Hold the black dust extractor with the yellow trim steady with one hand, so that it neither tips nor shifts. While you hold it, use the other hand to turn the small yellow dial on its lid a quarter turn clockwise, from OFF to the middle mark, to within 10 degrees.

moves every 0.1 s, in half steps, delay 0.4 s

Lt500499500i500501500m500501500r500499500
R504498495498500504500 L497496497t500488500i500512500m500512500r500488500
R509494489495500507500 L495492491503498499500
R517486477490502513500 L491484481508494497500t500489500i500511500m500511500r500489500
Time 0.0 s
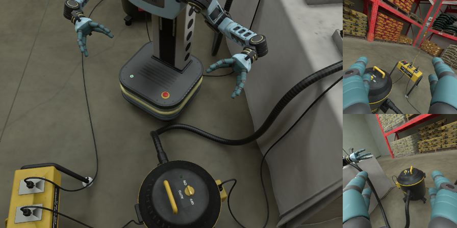C559 R426725473559507420422529445112t519434631i519566631m481566631r481434631e409732592 L552713416433507426429467562112t519566631i519434631m481434631r481566631e558735521

R524480465486502518500 L489478471511490496500t500489500i500511500m500511500r500489500
R534474452480502526500 L484470461515488496500t500489500i500511500m500511500r500489500
R543470440476504531500 L480464452518486495500t500489500i500511500m500511500r500489500
R548468434473504536500 L477460447518484493500t500489500i500511500m500511500r500489500
R550466430473504536500 L476458444519482491500t500489500i500511500m500511500r500489500
R550466430472504538500 L476456444519482491500t500489500i500511500m500511500r500489500
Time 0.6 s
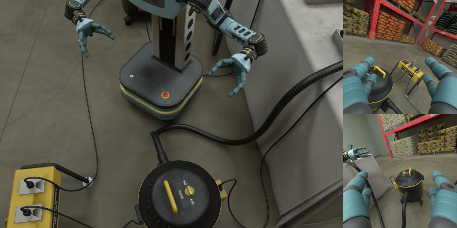C559 R429723470558507419420522444112t519434631i519566631m481566631r481434631e408734589 L551711413435511425427465559089t519552631i519447631m481447631r481553631e560734520

R550466430471504537500 L475456443520482494500t500488500i500511500m500511500r500489500
R550468430471504537500 L475458443520482494500t500488500i500512500m500512500r500488500
R550468430471504537500 L475458441520480494500t500494500i500512500m500512500r500488500
R550468430472504538500 L475460441518480493500t500494500i500506500m500506500r500494500
R551470428472504538500 L475460441518482493500i500506499m500506499r500494499
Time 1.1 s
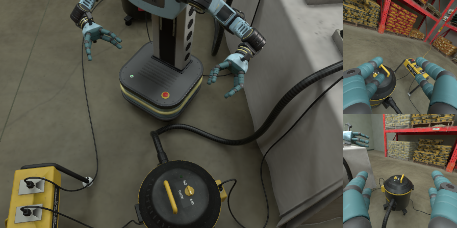C559 R439717456554506416417491445112t519434631i519566631m481566631r481434631e406739574 L547703402444525421419462545055t519534631i519463632m481463632r481537632e575727511

R551470428472504538500 L475460441518482493500t500493498i500508497m500508497r500492497
R551472428471504537500 L475460441519482491500t500498499i500503499m500503499r500497499
R550472430471504537500 L474460440519482491500t500501500i500501500m500501500r500499500
R550472430471504537500 L474460440521482492500
R550472430472504538500 L474462440520482494500
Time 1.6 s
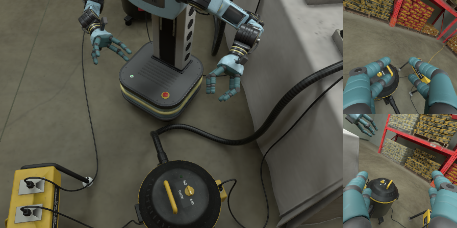C559 R449710440551502414423457453112t519434631i519566631m481566631r481434631e410743555 L542695389456540419412461528031t519522632i519476631m481476631r481524631e589716492

R551474428472504538500 L475464441518482493500
R551476428472504538500 L474466440518482493500
R551478428471504537500 L474468439519482491500
R551478428471504537500 L473470438519482491500
R549478428472504538500 L473472438519482491500
